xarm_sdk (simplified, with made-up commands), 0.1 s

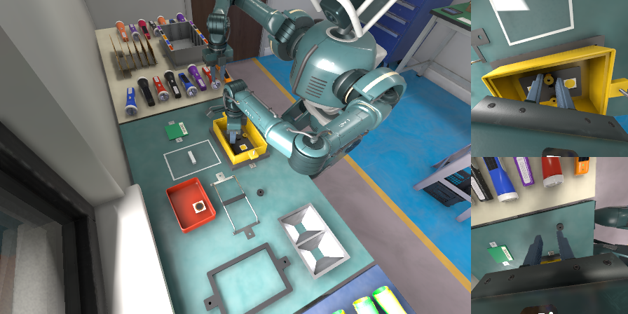R 351 -253 135, 0 -1 -100, -100 0 0, 29. L 402 3 49, 1 1 -100, -44 -90 -1, 26. Base. Camera 677 506 690, -30 -52 -80, -90 44 5
right.set_servo_cartesian([351.4, -252.9, 134.6, 179.9, -0.5, -89.9])
right.set_gripper_position(223)
left.set_servo_cartesian([402.2, 2.6, 49.4, -179.3, -0.1, -26.1])
left.set_gripper_position(200)
base.move(0.0, 0.0, 0.0)

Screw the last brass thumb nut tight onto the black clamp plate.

right.set_servo_cartesian([351.4, -252.9, 134.4, 179.9, -0.5, -89.9])
left.set_servo_cartesian([402.5, 2.7, 49.3, -179.8, -0.2, 1.9])
base.move(-0.1, -0.2, 0.0)
